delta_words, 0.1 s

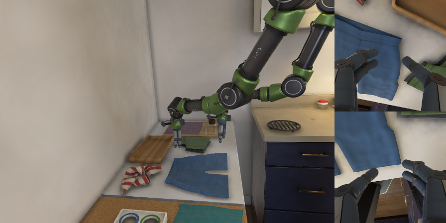R 256 522 1214, -6 100 2, 32 0 95, 44, tips 0 -31 145, 12 30 147, -12 30 147. L 10 522 1191, -5 100 1, -3 -1 100, 44, tips 0 31 145, 12 -30 147, -12 -30 147. Base. Camera 644, -2 27 96, 100 9 0

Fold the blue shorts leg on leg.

R left 1 down 34 away 1 open 1t500500500i500500500m500500500 L left 1 down 34 away 1 open 1t500501500i500500500m500500500 B500500500
